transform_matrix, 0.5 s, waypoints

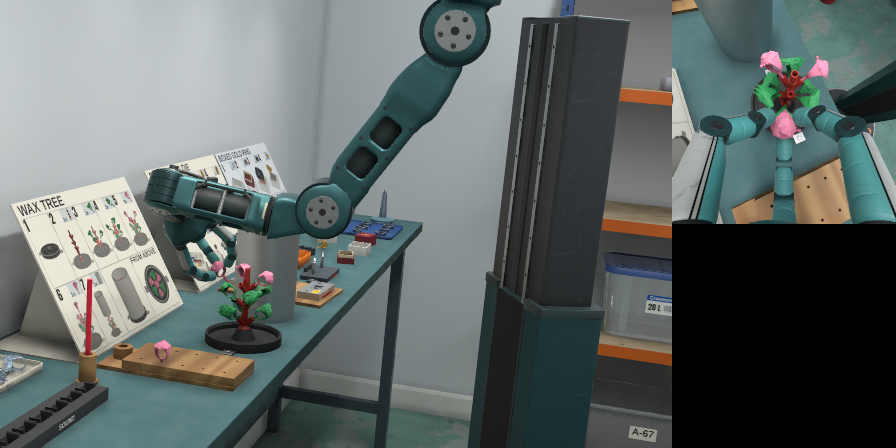R 394 -291 162, -54 -37 -75, -29 92 -25, 25, tips 0 -19 153, 17 10 152, -21 12 153. Base. Camera 567 1388 570, -22 -96 -19, -97 21 8
matrix: -0.788 -0.291 -0.543 0.394 -0.082 0.923 -0.375 -0.291 0.610 -0.251 -0.751 0.162; gripper: 0.025; thumb: 0.000 -0.019 0.153; index: 0.017 0.010 0.152; middle: -0.021 0.012 0.153
base: 0.000 0.000 0.000

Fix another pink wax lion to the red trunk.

matrix: -0.710 -0.375 -0.596 0.380 -0.124 0.900 -0.418 -0.295 0.693 -0.223 -0.686 0.161; gripper: 0.010; thumb: 0.000 -0.016 0.151; index: 0.015 0.008 0.151; middle: -0.018 0.009 0.152
